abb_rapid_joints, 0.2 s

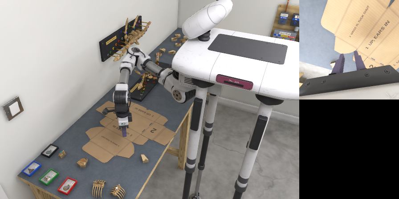R joints 19 103 -85 135 -77 84 79, 460 255 118, 0 -1 -100, 58 -81 0, 30. Torso joints 666. Base. Camera -120 1069 1062, 37 -71 -60, -89 -46 -1
MoveAbsJ [19.3,103.0,-85.4,134.6,-77.1,84.5,79.4], vmax, fine, tool0;
g_MoveTo 30.1;
Set_torso [666.1];
Set_base [0.0,0.0,0.0];

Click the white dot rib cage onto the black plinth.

MoveAbsJ [7.2,102.4,-87.6,129.1,-79.0,84.0,73.9], vmax, fine, tool0;
Set_base [0.0,-0.1,0.0];
